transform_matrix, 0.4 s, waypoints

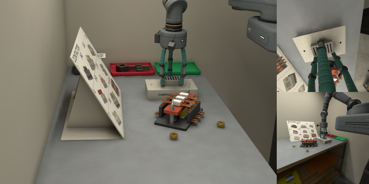R 457 -7 914, 0 0 -100, -88 -48 0, 68. Base. Camera 722 1446 1427, -9 -93 -36, -100 9 1
matrix: 0.484 -0.875 -0.001 0.457 -0.875 -0.484 0.000 -0.007 0.000 0.001 -1.000 0.914; gripper: 0.068
base: 0.000 0.000 0.000

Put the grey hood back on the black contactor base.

matrix: 0.533 -0.846 0.003 0.457 -0.846 -0.533 0.002 0.003 0.000 -0.004 -1.000 1.021; gripper: 0.055
